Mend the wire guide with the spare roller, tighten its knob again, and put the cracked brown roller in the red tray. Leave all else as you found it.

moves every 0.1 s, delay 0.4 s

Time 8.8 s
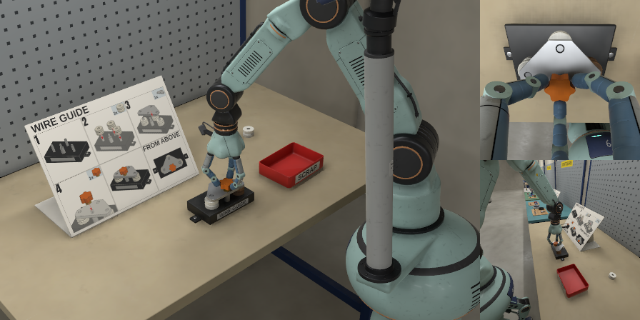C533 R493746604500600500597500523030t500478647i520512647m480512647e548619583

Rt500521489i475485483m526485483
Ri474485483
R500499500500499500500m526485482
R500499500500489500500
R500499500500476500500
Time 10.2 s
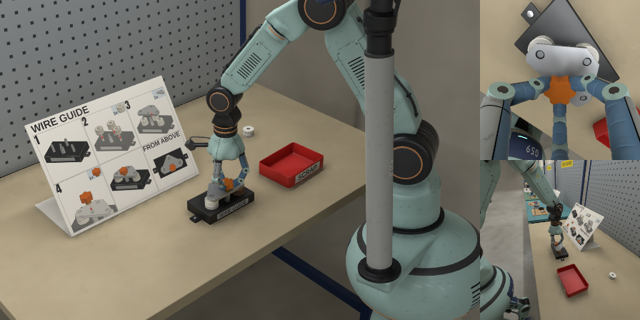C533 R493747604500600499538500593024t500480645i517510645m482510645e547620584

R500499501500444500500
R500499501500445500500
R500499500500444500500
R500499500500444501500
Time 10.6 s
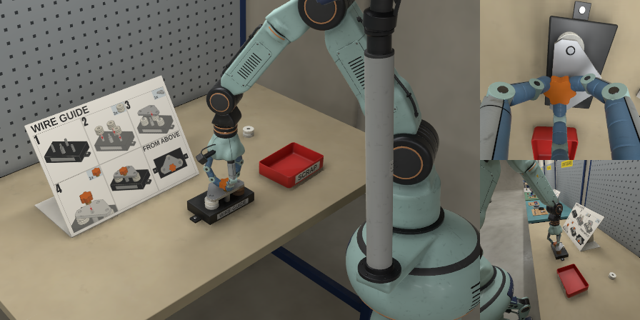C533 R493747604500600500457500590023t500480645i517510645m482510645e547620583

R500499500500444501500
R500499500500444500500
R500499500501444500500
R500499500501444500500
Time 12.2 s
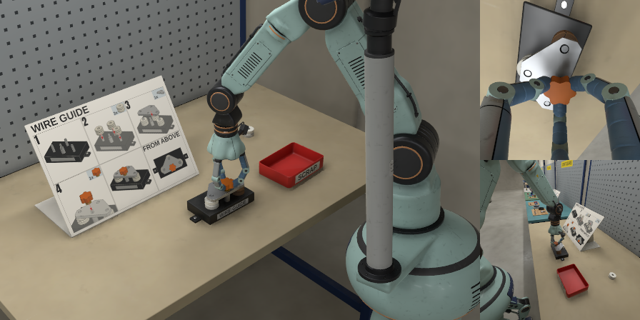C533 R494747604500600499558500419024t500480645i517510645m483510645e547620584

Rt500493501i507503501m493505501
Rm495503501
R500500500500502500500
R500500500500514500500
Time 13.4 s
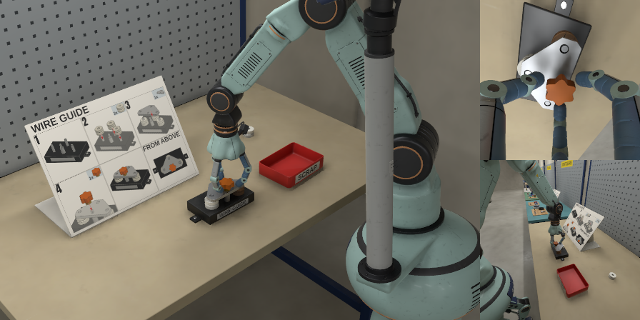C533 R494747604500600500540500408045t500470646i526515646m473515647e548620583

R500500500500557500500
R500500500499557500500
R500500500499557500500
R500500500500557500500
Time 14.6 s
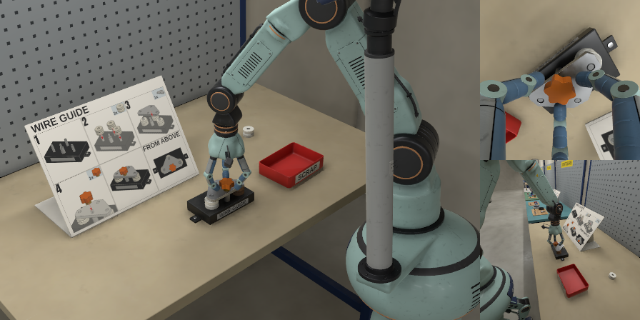C533 R494747604500600500415500552045t500470646i526515646m473515647e548620583

R500500500500557499500
R500500500500556500500
R500500500500555500500t500505500i495497500m506497500
R500500500500549500500t500501499i498499499m503499499
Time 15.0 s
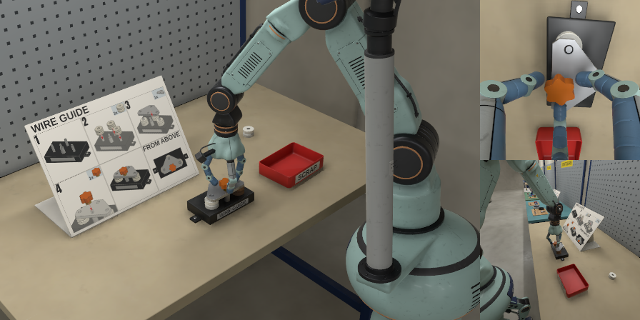C533 R494747604500600499482501598045t500470646i526515646m473515647e548620583

R500500500500543500500t500505498i493496497m508496497
R500500500500530500500t500504500i496498500m504497500
R500500500500517500500t500502501i498499501m502498501
R500500500500508500500t500502501i499500501m502499501
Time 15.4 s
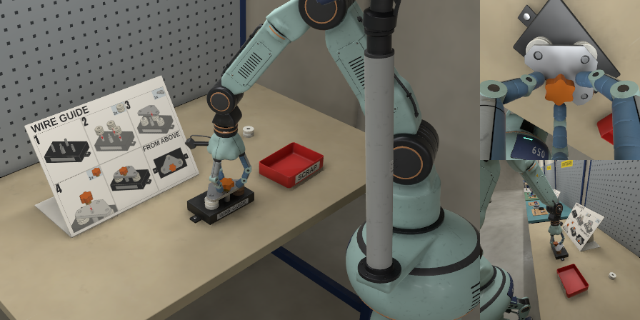C533 R494747604500600500553500585045t500470646i526515646m474515647e548620583

R500500500500502500500t500503501i497498501m503498501
R500500500500490500500t500504500m503498500
R500500500500476500500t500502499i497498499m504497498
R500500500500460500500t500505497i493496496m509496495
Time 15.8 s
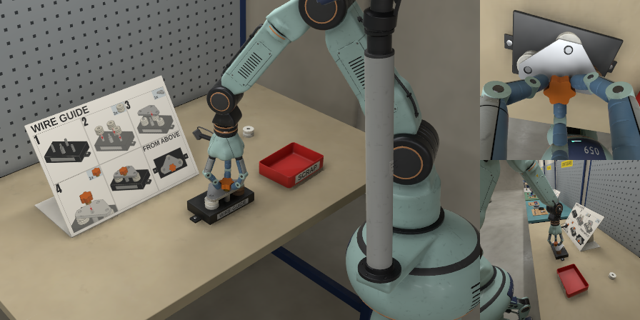C533 R494747604500600500589500545032t500476646i520512645m480512646e547620583

R500500500500448500500t500506497i492495495m511495495
R500499500500443500500t500507497i491494495m511495495
R500499500500442500500t500508497i490494495m512494494
R500499500500442500500t500509496i489493494m514494493
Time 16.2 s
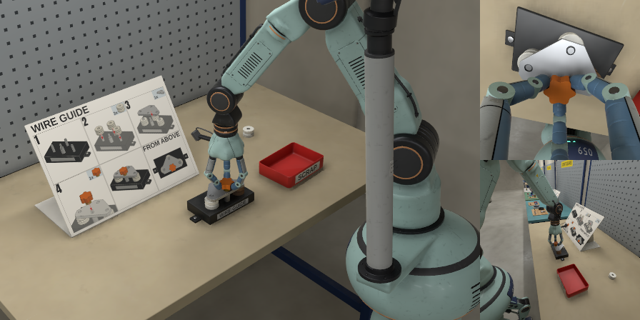C533 R494747604500600500583500555028t500478647i519511647m481510647e548620583

R500499500500442501500i488493494m514493493
R500499500500441501500t500509496
R500499500500441500500
R500499500501441500500
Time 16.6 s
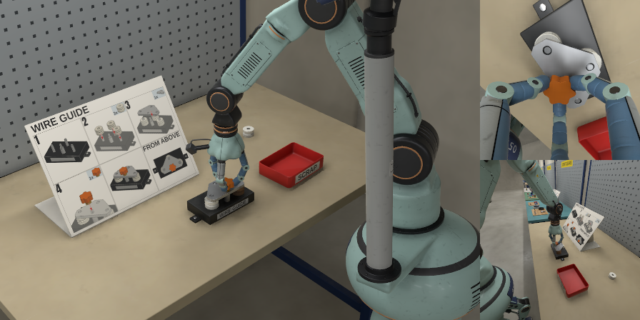C533 R494747604500600500516500599026t500478646i518511646m482510646e547620583

R500499500501441500500
R500499500500442500500
R500499500500441500500
R500499500500442500500
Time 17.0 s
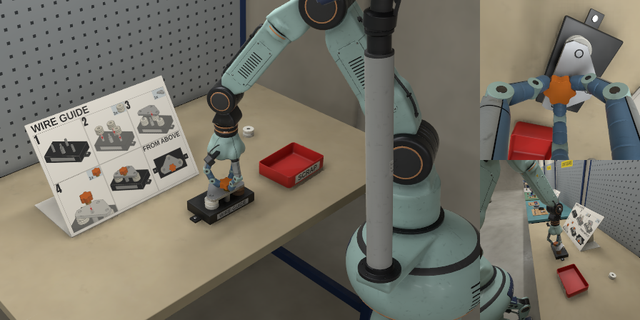C533 R494747604500600500435500576026t500479646i518510646m482510646e547620584

R500499500500441500500
R501499500500441500500
R501499500501442500500
R500499500501442500500
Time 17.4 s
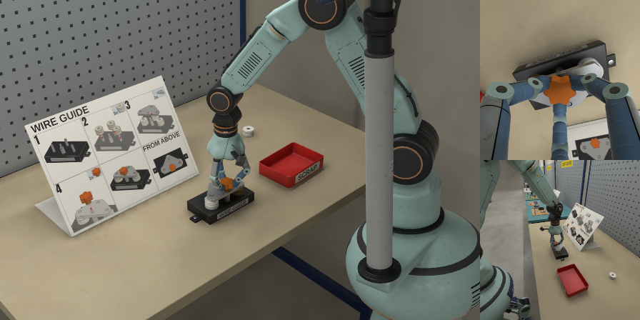C533 R493747604500600500400500499026t500479646i518510646m482510646e547620583

R500499500500442500500
R500499500500441500500
R500499500500442500500
R500499500500442501500i488492493m514493493
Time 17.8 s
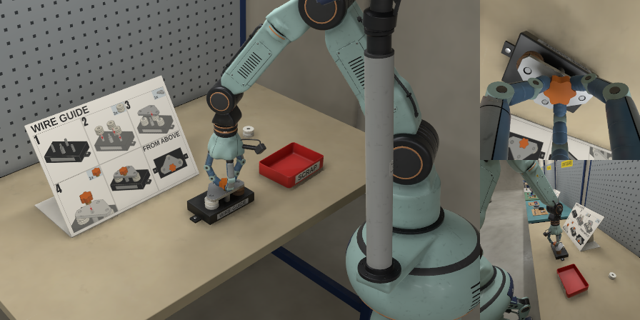C533 R494747604500600500437500422026t500479645i518511646m482510646e547620583

R500499501500443501500t500506497i491494495m511495495
R500499501501450500500t500502500i497498499m504498499
R500499500501461500500t500499500i501501500m499500500
R500499500500477500500t500497500i503501500m497501500
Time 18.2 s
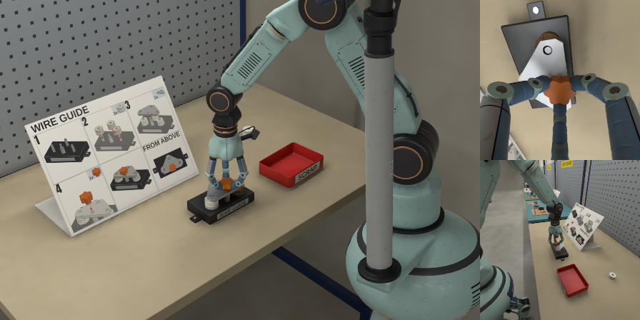C533 R494747604500600500508500400026t500479645i518511646m482510646e547620583

Rt500495500i504502500m496502500
R500500500500499500500t500492500i507503500m493505499
Rt500495501m495504500
hold
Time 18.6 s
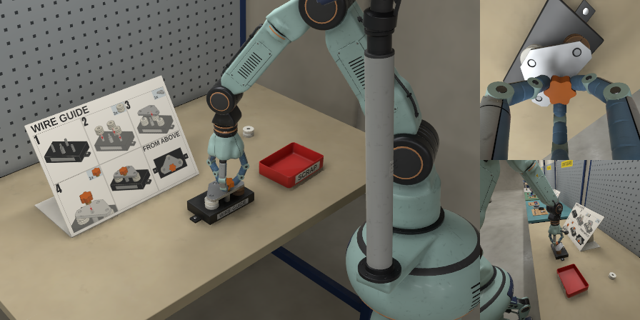C533 R494747604500600500580500440028t500478646i519512646m481511647e548620583

R500500500500502500500i501501501
R500500500500514500500t500499500
R500500500500528500500
R500500500500542500500
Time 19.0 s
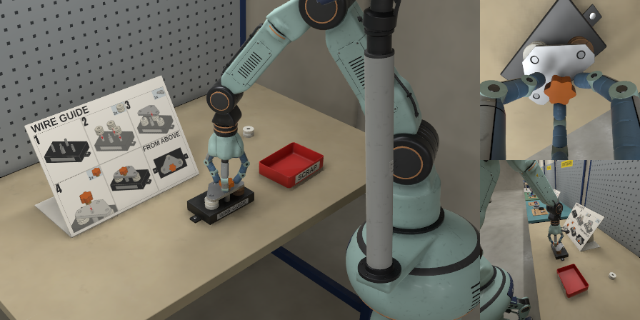C533 R493747604500600500584500446042t500470646i525514646m475514646e548620583

R500500500499552500500
R500500500499555500500
R500500500500557500500
R500500500500558499500
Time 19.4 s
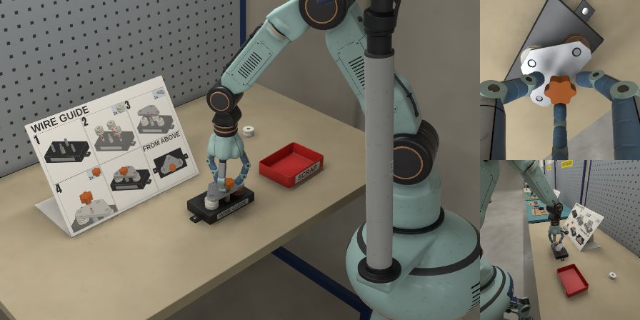C533 R493747604500600500571500430045t500470647i526515647m474515646e548620583

R500500500500557499500
R500500500500556500500
R500500500500557500500
R500500500499558500500
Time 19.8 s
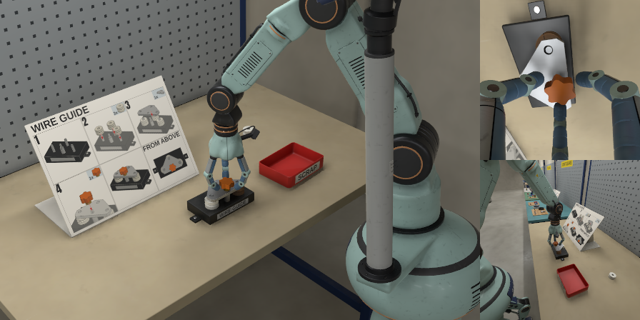C533 R494747604500600500499500400045t500469647i526515647m474515646e548619583

R500500500499558500500
R500500500500558500500
R500500500500557500500
R500500500500557500500
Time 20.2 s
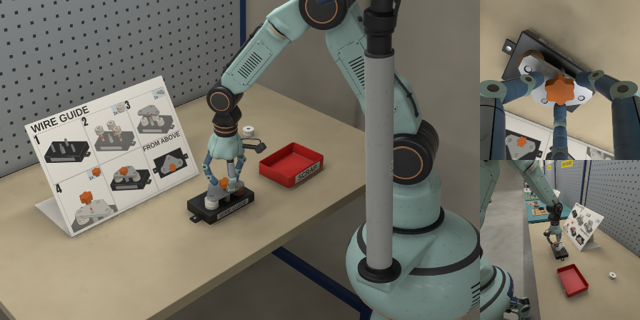C533 R494747604500600500431500427045t500469647i526515647m474515646e548620583

R500500500499557500500
R500500500499557500500
R500500500500557500500
R500500500500557500500
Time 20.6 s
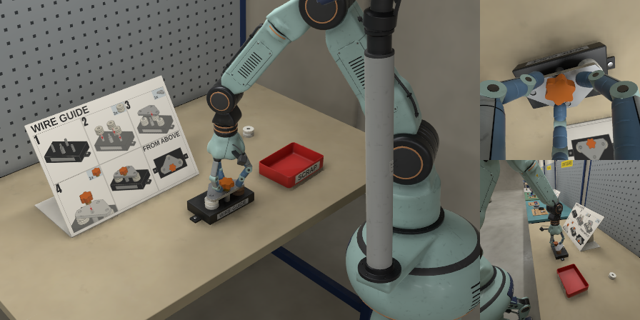C533 R494747604500600500400500505045t500469647i526515647m474515646e548620583

R500500500500557500500
R500500501500558500500
R500500500499557500500
R500500500499557500500
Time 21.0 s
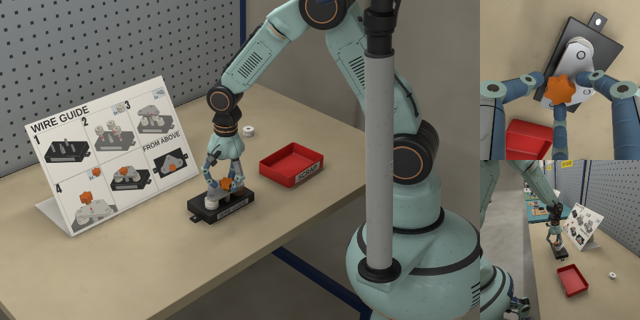C533 R493747604500600500446500584045t500469647i526515647m474515646e548620583

R500500500500556500500t500506500i495497500m505497500
R500500500500551500500t500511500m509495500
R500500500500543500500t500505500i495497500m504498500
R500500500500530500500t500499500i495497500m499501500
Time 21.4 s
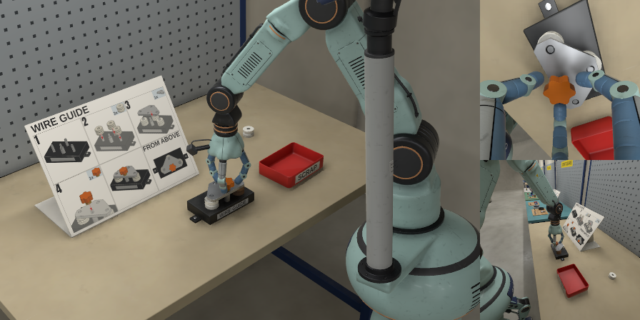C533 R493747604500600500529500596045t500469647i526515647m474515646e548620583

R500500500500517500500t500503499i497498499m503498499
R500500500500509500500t500509497i492495496m510494496
R500500500500502500500t500513495i487492493m516491493
R500500500500489500500t500510496i489494494m512493494
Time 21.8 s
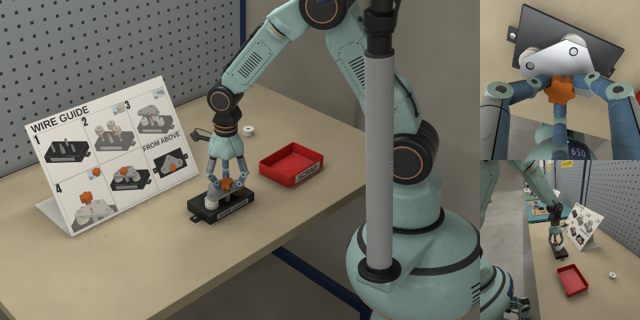C533 R493747604500600500583500556034t500476647i522513647m479513647e548620583

R500499500500476500500
R500499500500460500500i489494495
R500499500500448500500m512493494
R501499500501441500500t500510496i489493494m513493494
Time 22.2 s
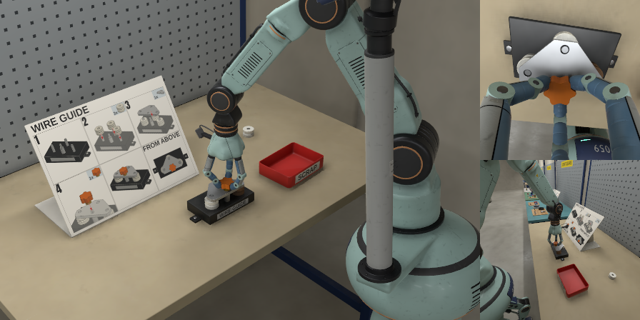C533 R493747604500600500594500535027t500479646i518511646m481511646e548620583

R501499500501440500500i488492494m514493494
R500499500500441500500
R500499500500440500500
R500499500500440500500
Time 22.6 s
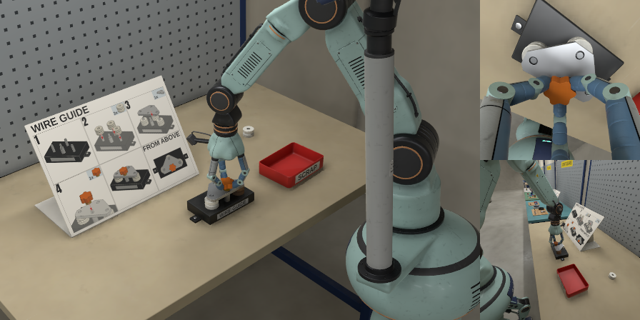C533 R493747604500600499561500579026t500479646i518511646m481511646e548620583

R500499500500441500500
R500499500500441500500
R500499500500441501500
R500499500500440501500
